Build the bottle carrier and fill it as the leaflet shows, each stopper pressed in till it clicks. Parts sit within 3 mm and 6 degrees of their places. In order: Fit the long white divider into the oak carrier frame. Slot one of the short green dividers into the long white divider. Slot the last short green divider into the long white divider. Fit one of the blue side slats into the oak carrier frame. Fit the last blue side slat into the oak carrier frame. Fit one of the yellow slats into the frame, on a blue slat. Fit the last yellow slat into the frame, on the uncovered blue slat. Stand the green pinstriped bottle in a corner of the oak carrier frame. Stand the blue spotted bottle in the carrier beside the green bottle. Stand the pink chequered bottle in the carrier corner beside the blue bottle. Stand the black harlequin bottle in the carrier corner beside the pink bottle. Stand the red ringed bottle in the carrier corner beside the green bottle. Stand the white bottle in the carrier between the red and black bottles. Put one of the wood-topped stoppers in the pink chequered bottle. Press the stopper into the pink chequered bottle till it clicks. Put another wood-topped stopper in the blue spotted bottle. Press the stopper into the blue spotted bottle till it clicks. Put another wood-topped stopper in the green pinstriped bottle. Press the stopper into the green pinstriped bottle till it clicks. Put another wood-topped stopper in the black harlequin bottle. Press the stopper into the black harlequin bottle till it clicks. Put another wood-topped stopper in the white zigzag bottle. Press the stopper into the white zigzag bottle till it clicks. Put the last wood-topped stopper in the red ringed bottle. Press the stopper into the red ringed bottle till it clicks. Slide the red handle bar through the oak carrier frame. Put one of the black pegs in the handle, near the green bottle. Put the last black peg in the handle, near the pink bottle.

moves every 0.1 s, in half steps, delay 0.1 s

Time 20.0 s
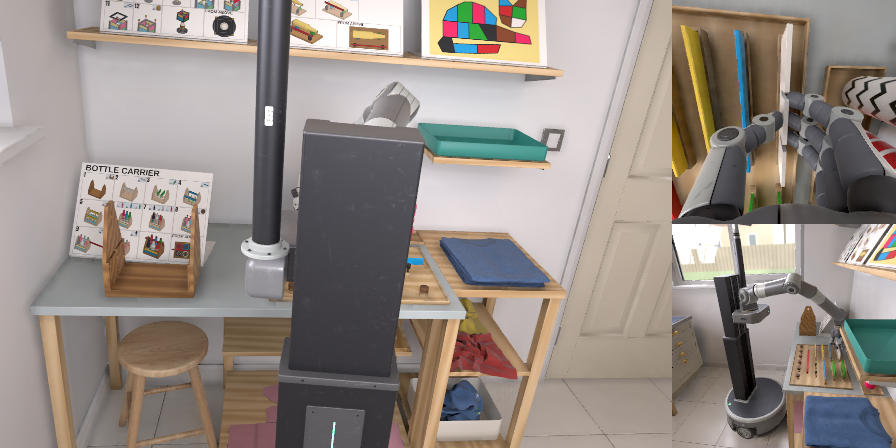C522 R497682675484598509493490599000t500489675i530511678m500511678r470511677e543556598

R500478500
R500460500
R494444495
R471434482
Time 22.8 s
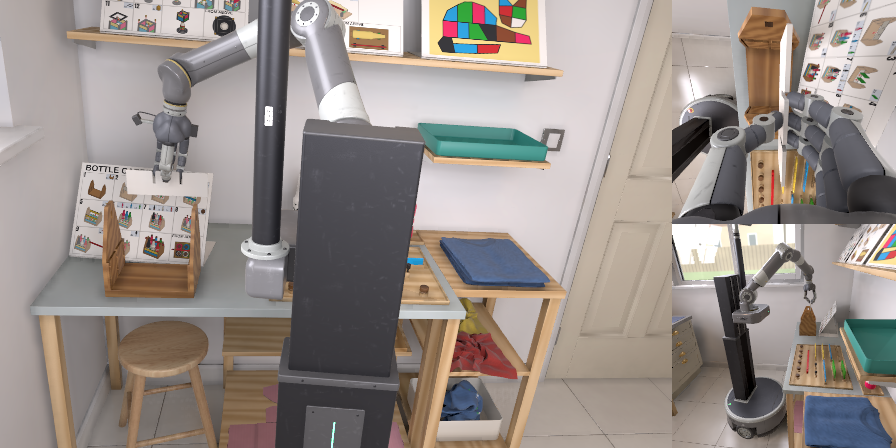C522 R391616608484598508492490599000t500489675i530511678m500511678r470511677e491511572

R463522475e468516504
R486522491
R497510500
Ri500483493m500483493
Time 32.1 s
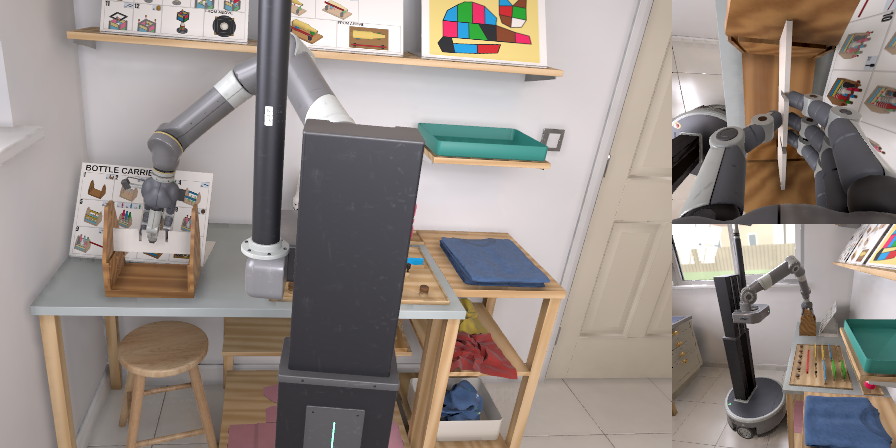C522 R385660603480598508490490599001t500487676i530511678m500511678r470511678e475532582

Rt500528484
R500496500500502500500
R500494500502502499500
R498492501503502498500
R498492501502502496500
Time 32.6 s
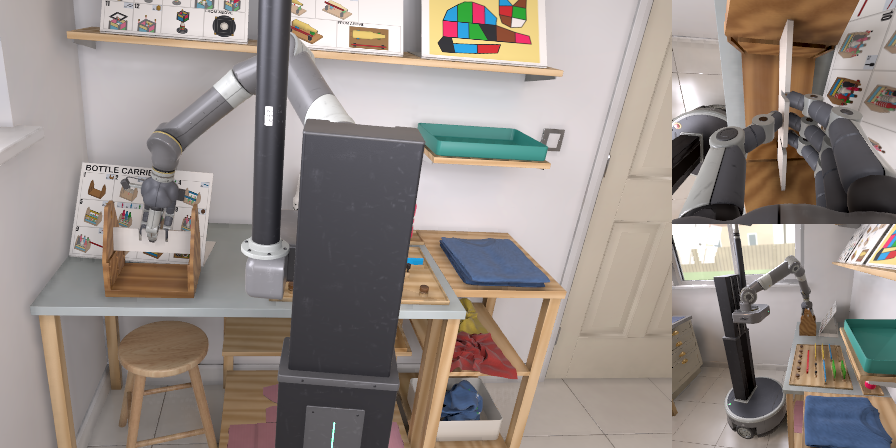C522 R385659603481598508491490599000t500488675i530511678m500511678r470511677e475531582

hold
R500498500502502499500
hold
hold
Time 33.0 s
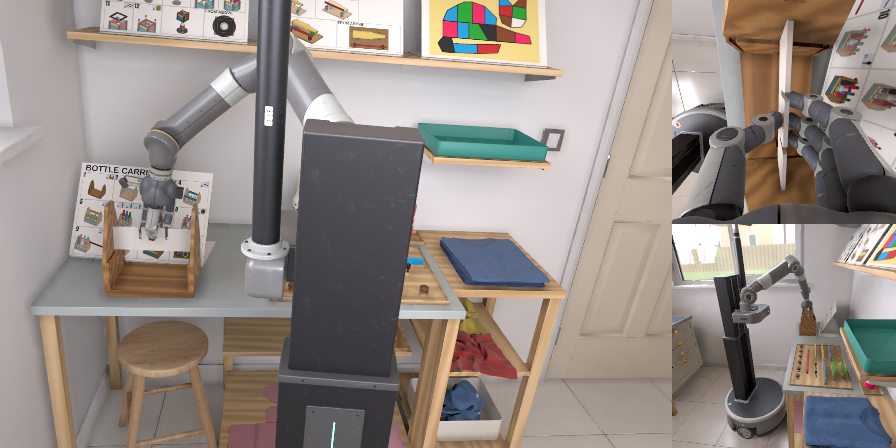C522 R384658603483598510492489599000t500488675i530511678m500511678r470511677e473530580

hold
R503502500
R502506499503498500500
R500512497
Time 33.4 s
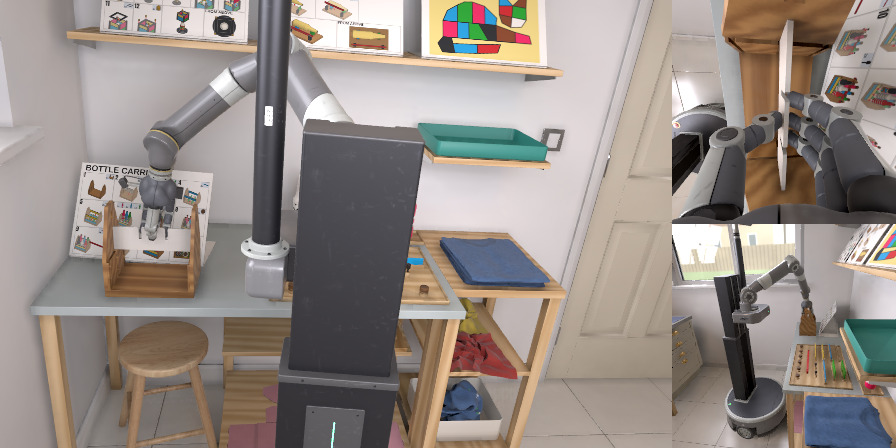C522 R385658603483598510492489599000t500488675i530511678m500511678r470511677e473530580

R500518497502500499500
R502532499e492520509
R500544500
R501552502
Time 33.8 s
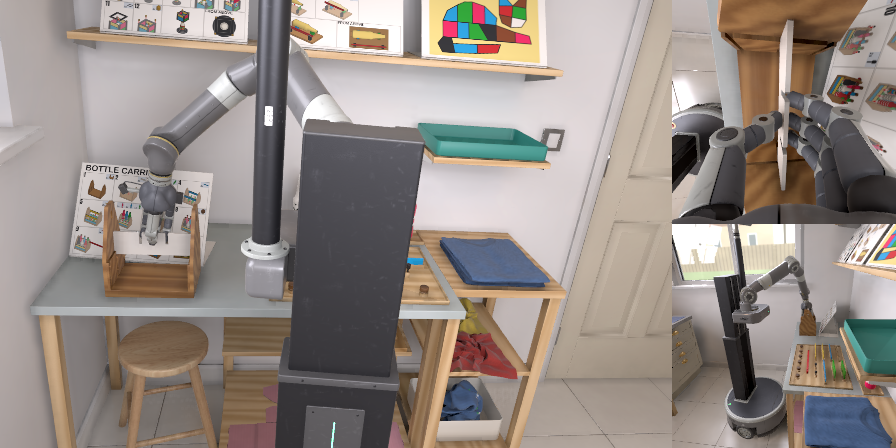C522 R385663603484598511492487599000t500488675i530511678m500511678r470511677e471533581

R500554500
R500550500
R500542500
R502528499
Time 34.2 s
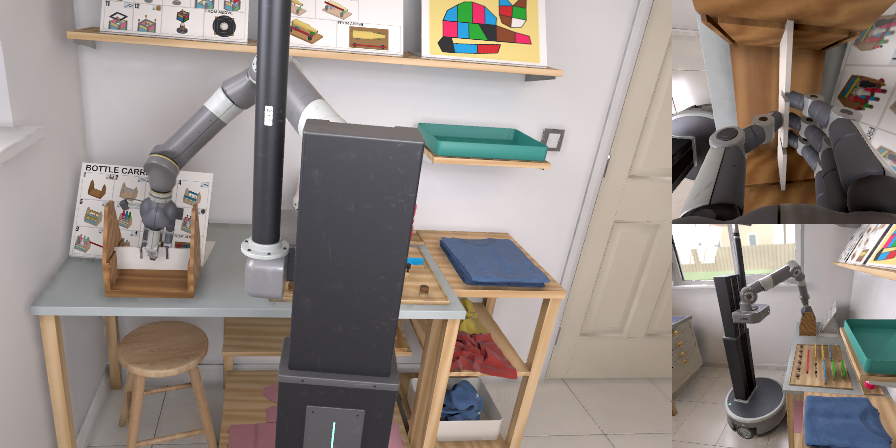C522 R385675603484598511492487599000t500488675i530511678m500511678r470511677e467540583

R500516500
R502510499
hold
R500500500
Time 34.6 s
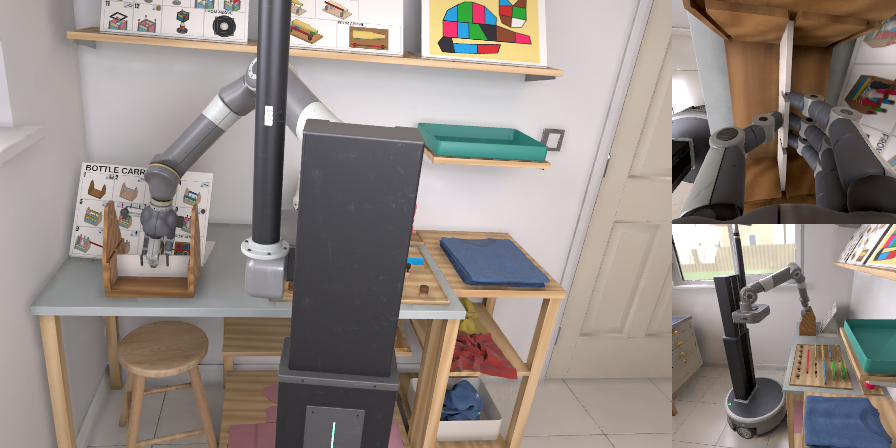C522 R385680603484598511492487599000t500488675i530511678m500511678r470511677e465543583

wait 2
Rt500515493i500492497m500492497r500492497
Rt500501500i500499500m500499500r500499500
Rt500498500i500501500m500501500r500501500
Rt500497500i500503500m500503500r500503500
Rt500497499i500504499m500504499r500504499
Rt500493500i500508500m500508500r500508500
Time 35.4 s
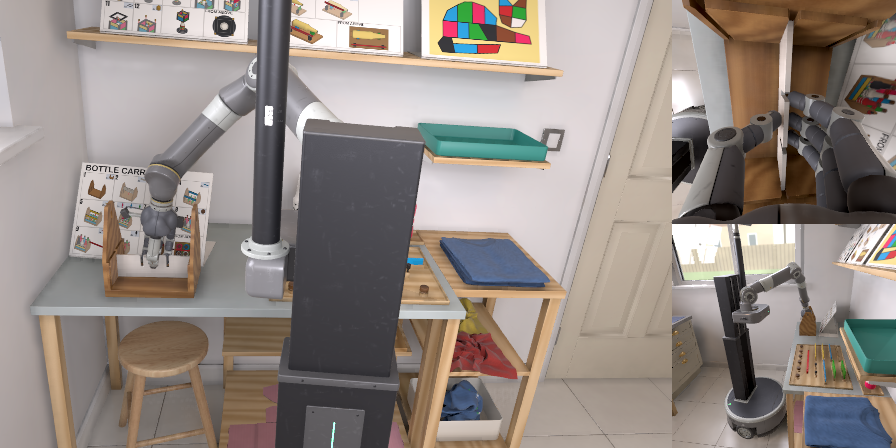C522 R385680603483598511492487599005t500485676i530513678m500513678r470513678e465542583

Rt500493500
hold
hold
hold
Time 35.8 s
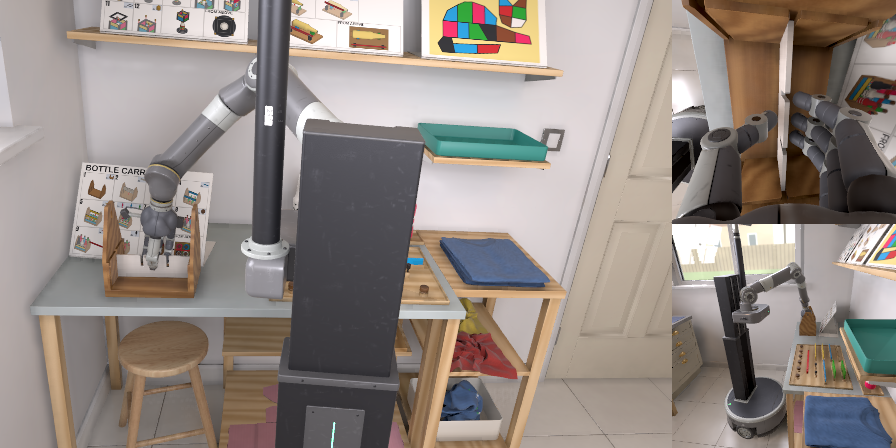C522 R385680603483598511492487599019t500478675i530520678m500520678r470520678e465543583

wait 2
R500498500
hold
R500492500
R500484500
R503466500
